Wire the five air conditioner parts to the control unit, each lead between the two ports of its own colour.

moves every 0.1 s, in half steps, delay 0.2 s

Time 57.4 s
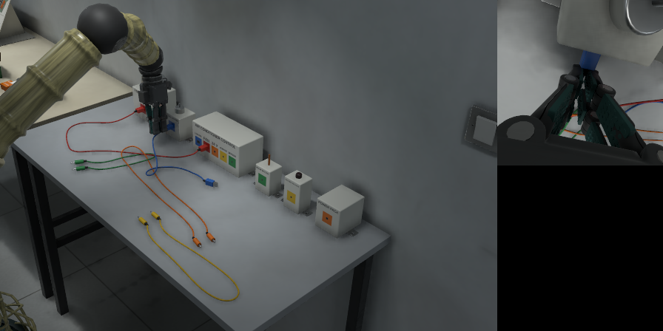C532 R431739690509598481567480428006e417625596

hold
R498494499e504498493
R496484499e502494492
R496474493502504501500e501486484
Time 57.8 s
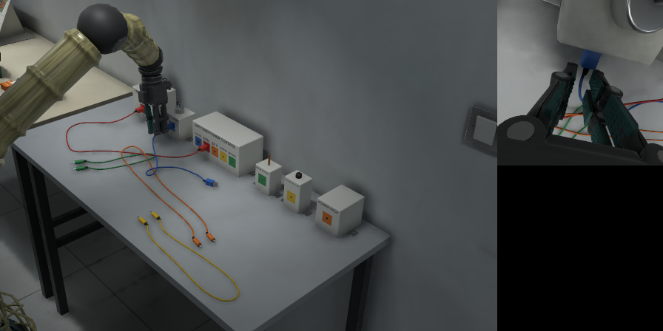C532 R431739690509598481567480428020e417625596

R499464481504510501500e503478468
R516466457507524504503
R537480429512540508500
R554490412518550509504e542480389
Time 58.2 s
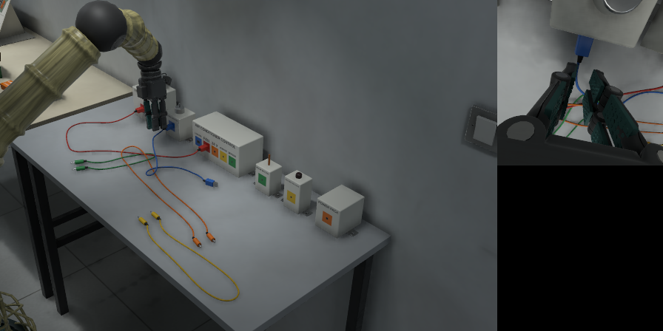C532 R432732685506598483560483422023e418620589

R563496402518554509500e544484375
R565498402521556508500e534484374
R565498402522558504500e524482374
R563496402520558502505e512480377
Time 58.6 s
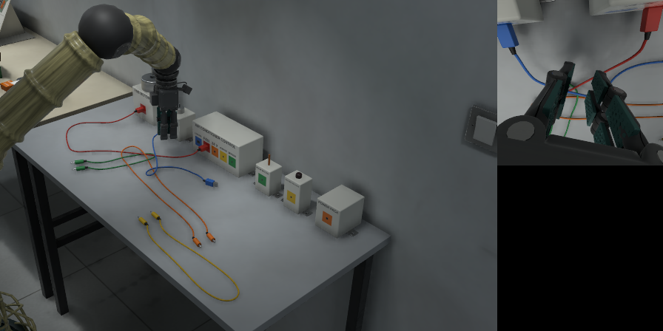C532 R445731665495600498524499403027e427616563

R566496400521558500500e501478382
R565498402520556495503e489476393
R565500404519556493500e479474405
R555508418516548494500
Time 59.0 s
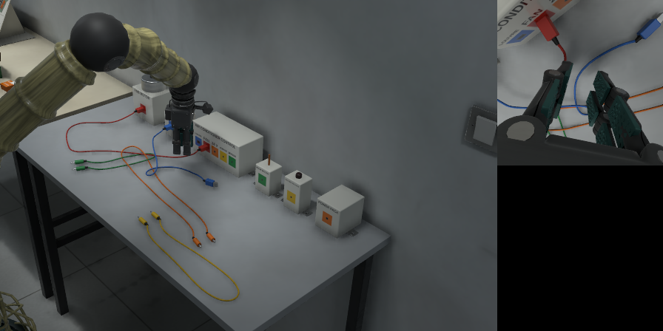C532 R460731643499599516481516403035e427611536

R540524439510536495500
R525532463505522495500
R510530486
R501520496
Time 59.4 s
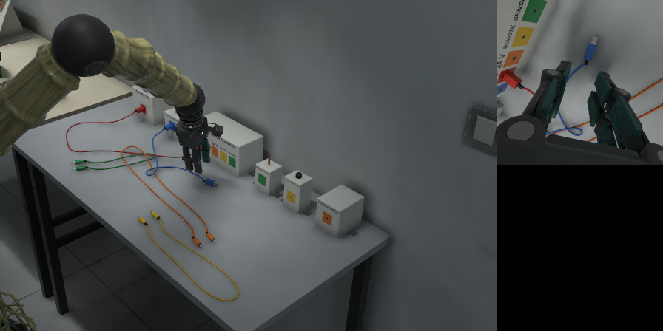C532 R469735629508596525455526414035e424608527

R500510500
hold
hold
hold
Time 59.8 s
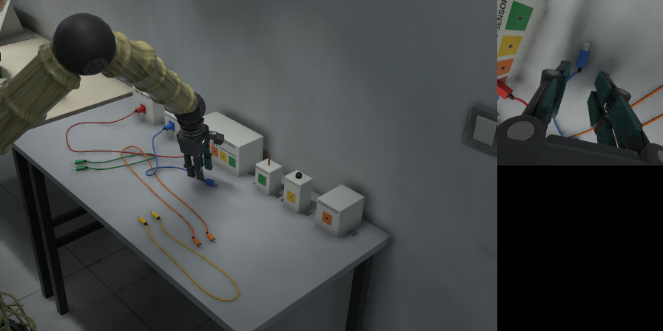C532 R469738628509596525455526415035e424608528

R495508505507500498492
R491518510511500497479e507508491
R487530515516500496500
R487538517516498496500
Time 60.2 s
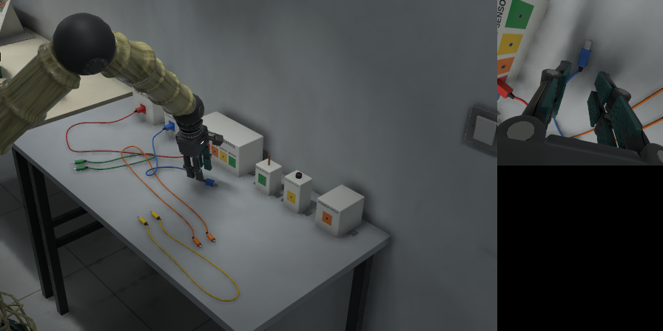C532 R469740629510595529455530416023e425609527

R492530514511498499500
R497520510504500499500
R501512504
R501508502
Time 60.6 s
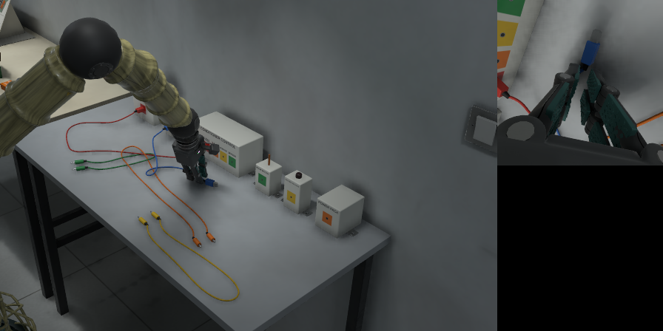C532 R467746632511592536456537418014e427611530

hold
hold
R499502502500500500493
hold
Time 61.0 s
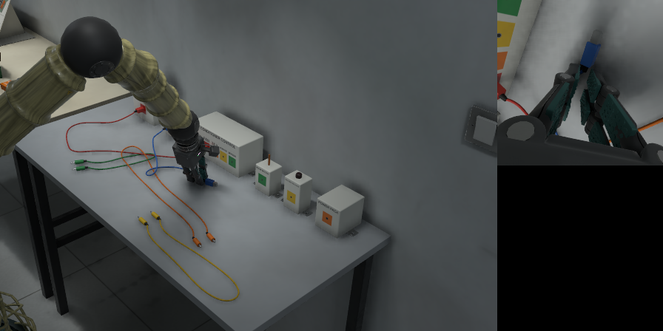C532 R467747632512592536456538418014e427611531

R500502500
hold
hold
hold
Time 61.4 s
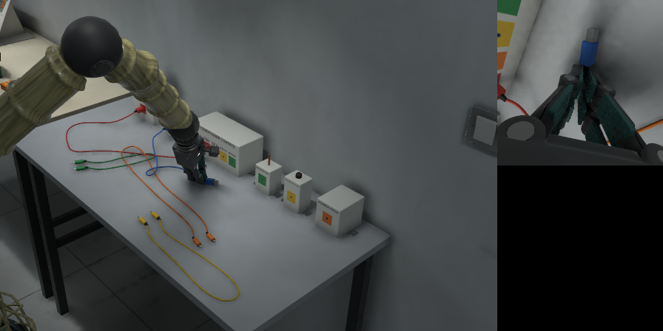C532 R467747632512592536456538418006e427611531

R501496502476488510500e515514515
R503490503455476520500e524528538
R502492507448472523500e522530569
R498496506444470519500e514528596
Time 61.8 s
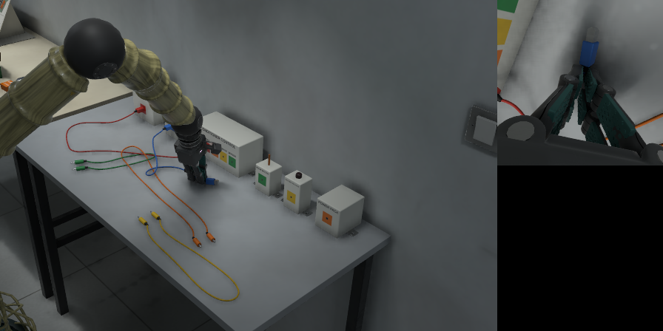C532 R468746633502598521462521410006e430614535

R498496506443470517500
R500500508442472515500
R500502508441472510500
R497504510444474507500
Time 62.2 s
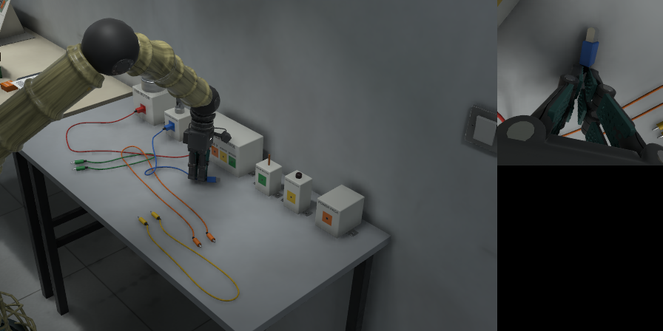C532 R468746633489597479482477404006e431620558

R497504510464482502500
R498508506489494501500e501514527
R500506500508500500500e512504480
R501506502521500500500
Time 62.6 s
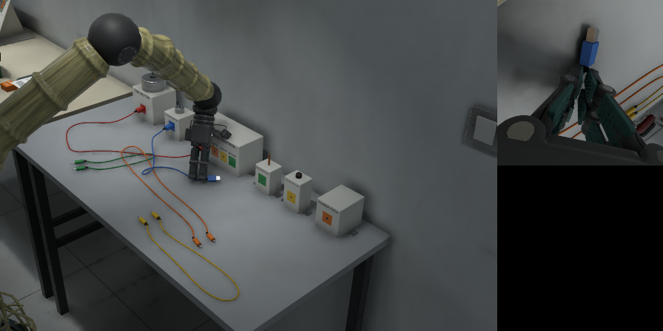C532 R467747635490588454495453412006e428624576

R501508504529500502500
R501506504532502503500
R499506502532502503500
R499506504530500502500
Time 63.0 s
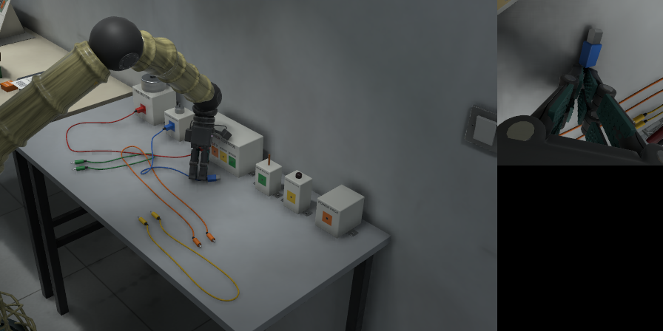C532 R468748636489595471495470405006e432623565

R499508504529500502500
R499510504526500503500
R499510502524500505500e524520438
R499510502519500506500
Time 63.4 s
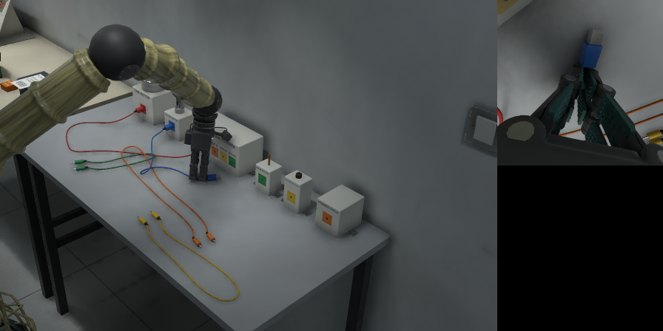C532 R468748636488599492495491401006e435623550

hold
R499508502
R499500502
R499488502
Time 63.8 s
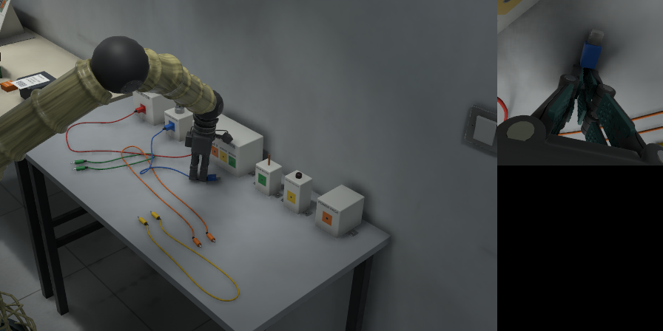C532 R468748636487599500495499400006e437625543

R499466502502500501500
R497446503
R490442507500492500500e489482488
R481448515498480501500
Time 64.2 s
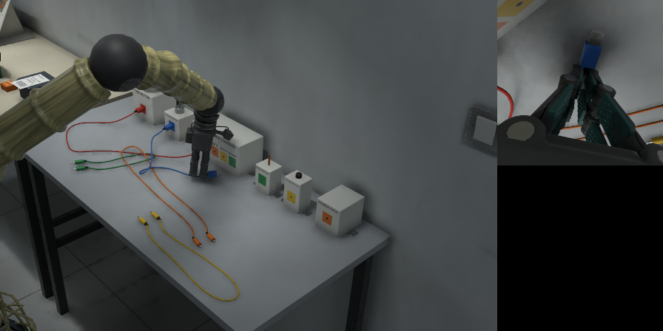C532 R468741636486599501495500400006e435622541

R466464530495462503500
R449478546495444505500
R438488557493432504500e501510554
R437492559493430502500e499512560
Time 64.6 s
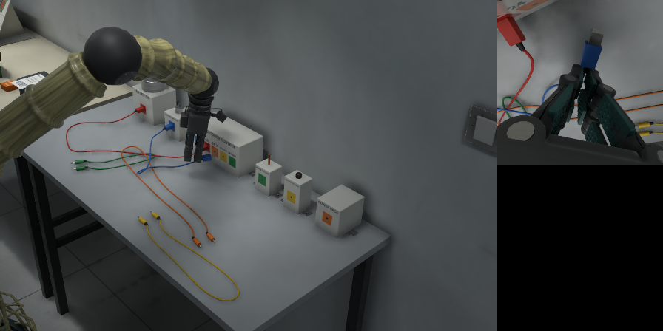C532 R460733642485599494523498403006e434620546

R449500554495440503500e498512560
R465508548495452503500e497514555
R490520537498472501500e502520544
R509526527500488500500e507522533
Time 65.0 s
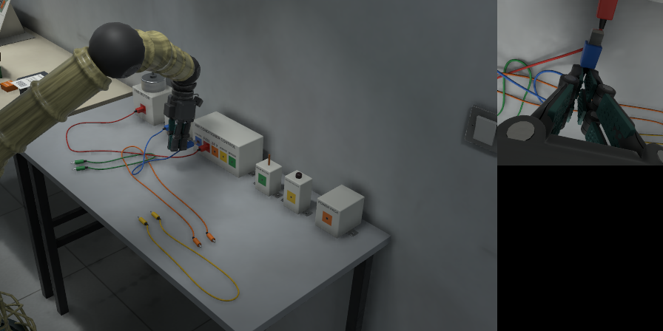C532 R450733654489598484564494423006e433623559

R512522518500496500500e509520521
R509514511
R505508504
hold
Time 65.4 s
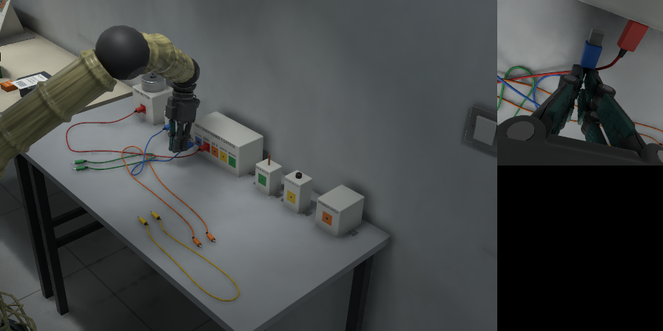C532 R452737659490598482568494427006e435627564

hold
hold
R498500506502504499500
R499502510503506497500
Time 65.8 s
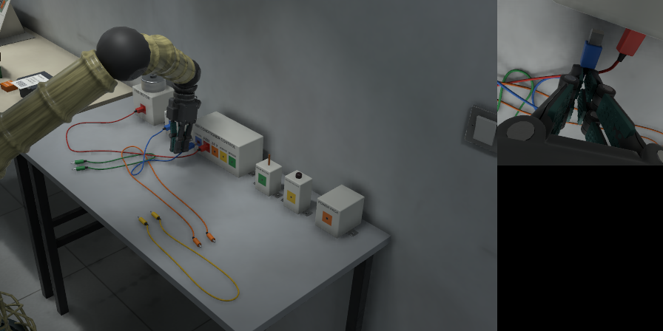C532 R452738659490598482568494427006e435627564

R502504515503508497500
R503504518503508497500
R504504514502504499500
R504500507
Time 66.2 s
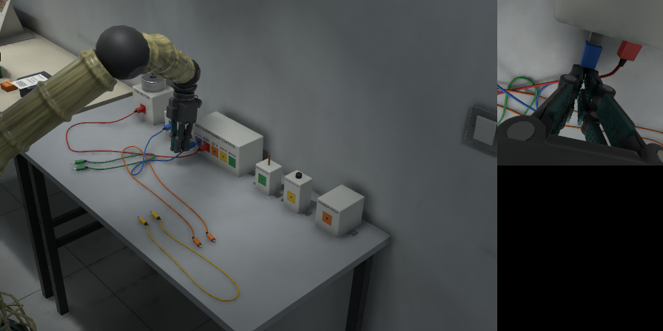C532 R452739662491598485564494423006e434627566

R505498505499500496500
R503498503498500493500
R501498504496498491500
R503498503494498486500
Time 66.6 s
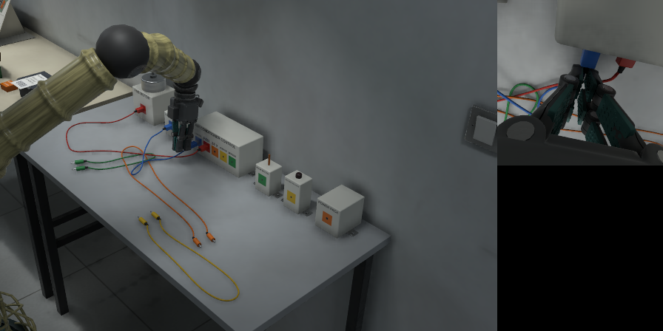C532 R453739663493599485563492423006e433626568

R505498504494496484500
R505498504496494484500
R505498504501492490500
R503498503505490495500
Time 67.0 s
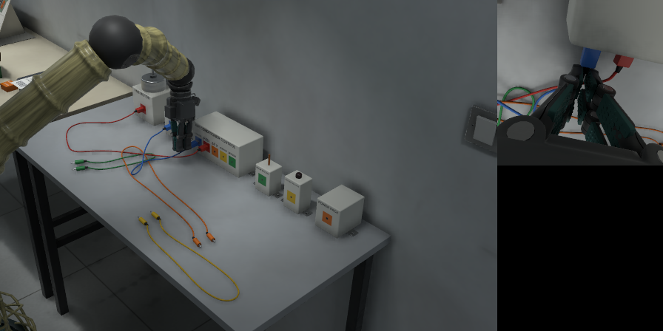C532 R453739663504598481564483425006e428623573

hold
hold
hold
R505500504
